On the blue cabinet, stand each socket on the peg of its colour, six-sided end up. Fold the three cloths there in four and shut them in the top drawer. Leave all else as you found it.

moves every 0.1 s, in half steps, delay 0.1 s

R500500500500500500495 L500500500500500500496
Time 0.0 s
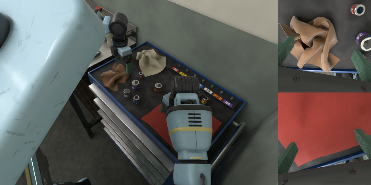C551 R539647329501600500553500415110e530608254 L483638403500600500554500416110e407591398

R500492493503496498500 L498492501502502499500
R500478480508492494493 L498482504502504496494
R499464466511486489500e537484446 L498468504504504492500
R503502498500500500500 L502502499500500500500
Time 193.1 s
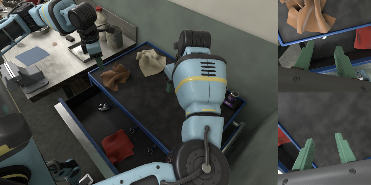C551 R539619349496599509593500537040e530584271 L462620389511599499526496404040e387583418

L492484572504516501500e475486506
L493488562504514501500
L496492545504510501500
L497496530504506501500
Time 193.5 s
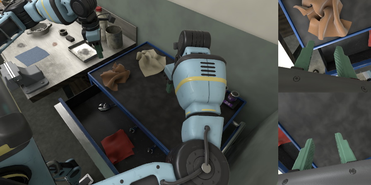C551 R539619349496599509593500537040e530584271 L460617403510599500516499401040e383581419

L499498516
hold
hold
hold
hold
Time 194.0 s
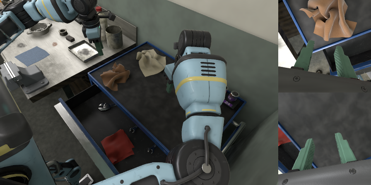C551 R539619349496599509593500537040e530584271 L460617405510600501515500401040e382581419

R490500507500498500500 L500504500500504500500
R479500513500496500500 L500510500500510500500
R465502522500492500500 L499516504500514500500
R453504530500490500500 L499518507499518499497
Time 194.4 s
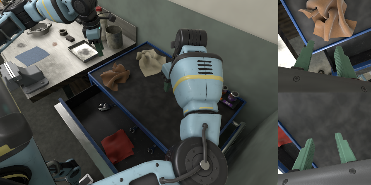C551 R536619351496599509592500539040e530584272 L460618405510600501510500400040e382581419

R439508536501488501500 L499522507499522499500
R432510540501484501500 L499526507500526497500
R428514542500484500500 L497530509500530497500
R426518543500484500500e480502542 L497530509499530499497
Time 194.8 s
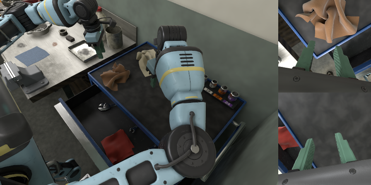C551 R520621361494599509587500550040e526586281 L460624407511599498488500401037e380585420

R425520542503482500500e479504540 L497530509500530500500
R428520539503482500500e476508540 L497530509501530499500
R428522536501484501500e474510542 L499528507500530497500
R428526536501486501496 L499530507499528499497
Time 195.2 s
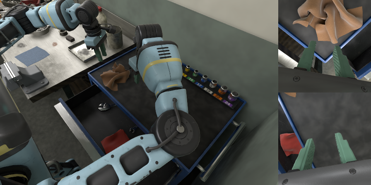C551 R504626370493599509579500561040e521587290 L459631408512599495466500406034e378589420

R428530536501486501500 L497530509499528499500
R429532535501486501500 L499528510500530497500
R430538530501486501500 L497528509500530497500
R433542528503486503496 L499528507500528500500
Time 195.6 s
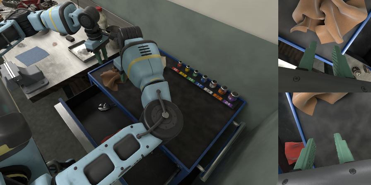C551 R488633377491599509572500569036e514592299 L459637410512599492445500416031e377592420

R443538523503488503500 L499524507500524500500
R454532520501490501500 L500520506500520497497
R466524512500494500500 L499514504500514497500
R476518508501496501500 L499510501500510500500
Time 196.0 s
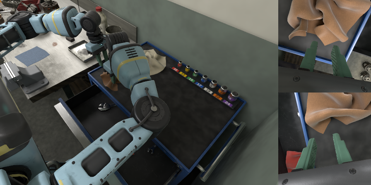C551 R478641382489599509567500574032e509596305 L459642412511599490433500426028e376595420

R487510505
L500502500
hold
hold
R500510500499498499500e499496501 L499512499501502501500
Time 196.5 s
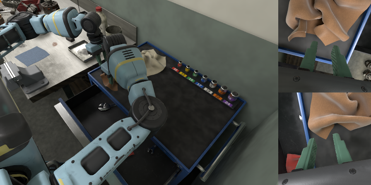C551 R476642382488599510566500575032e508597305 L458643412511599490431500427028e376595420

R501524499497498497500 L498526496503506503504
R500538500496498496500 L498538493504508504500
R500548500496496493500 L496546493504510504500e504510498
R500544500496496493500 L496544496504510504500
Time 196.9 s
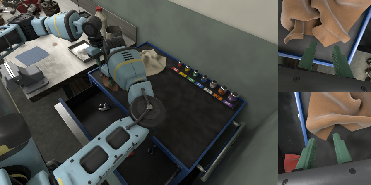C551 R476648382491599507565500576032e507599306 L458649411508599492428500430032e377597420

R500536500496498496500 L497536497504508504500
R500526500499498499500 L500528500
R501520499 L500520500501500501503
R501512499 L500512500
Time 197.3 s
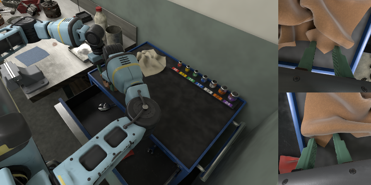C551 R476655382493600505563500577032e505601307 L457656410505600494425500434032e378599419

R500508500 L500506500
L500506500500500500497
hold
hold
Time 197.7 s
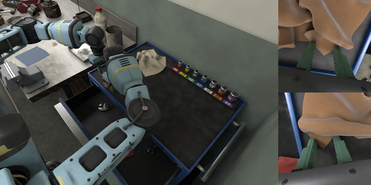C551 R476656382493600505563500577032e505602307 L458657410506600495425501434032e378600419

hold
hold
R500506500500500500496 L500506500499500501497
L500506500499500501497
hold
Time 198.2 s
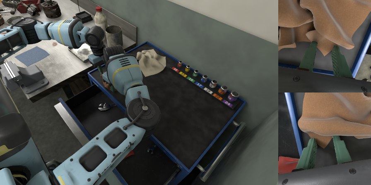C551 R476656382493600505563500577028e505602307 L458657410506600494425501434029e378600419

R500506500
R500506500501500499495 L497506500499500501494
hold
hold
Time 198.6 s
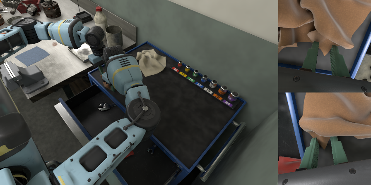C551 R476656382494600506563500578023e505602307 L458657410506600494425500434023e378600419

hold
R501506501499500499495 L500506500500500503495
hold
hold
hold
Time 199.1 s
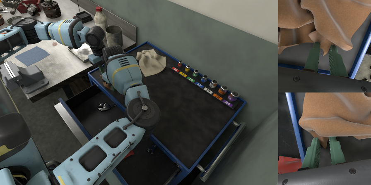C551 R476656382494600505563500578019e505602307 L458657410506600494425500434019e378600419

R501506501500500500494 L497506500500500500495
hold
hold
hold
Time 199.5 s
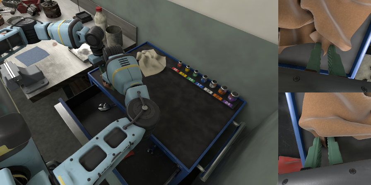C551 R476656382494600505563500578013e505602307 L458657410506600494425501434014e378600419

R501506501500500500496 L499506501500500503495
hold
hold
R500506500
R500506500500502500497 L500506500499500501497
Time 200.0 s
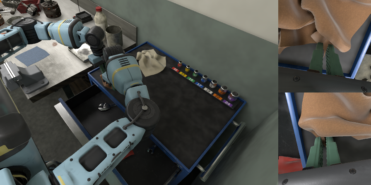C551 R476656382494600505563500578008e505602307 L458657410506600495425501434008e378600419

hold
R501506501500500500505 L499506501499500501506
hold
R500506500500500500495 L500506500500500500495
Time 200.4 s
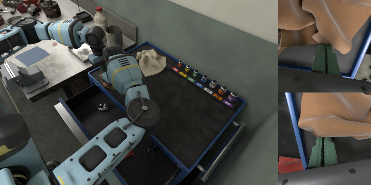C551 R476656382494600505563500577005e505602307 L458657410505600494425500434005e378600419

hold
hold
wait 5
R503502500 L499502501
R504496498 L499496501
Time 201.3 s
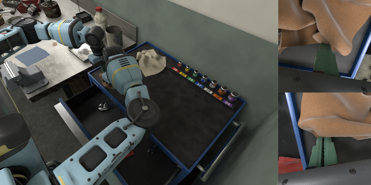C551 R476656382494600505563500577002e505602307 L458657410506600494425500434000e378600419

R508488497 L501488501
R510480495 L503480500
R510476493 L503476500
R508478494 L503480500
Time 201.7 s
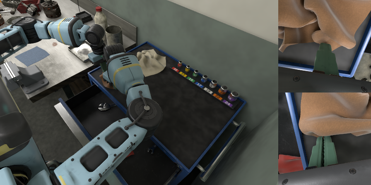C551 R478653381494600505563500577002e507600306 L458654410506600494425500434000e378598419

R508484497 L501486501
R506490497 L501490501
hold
R500500500
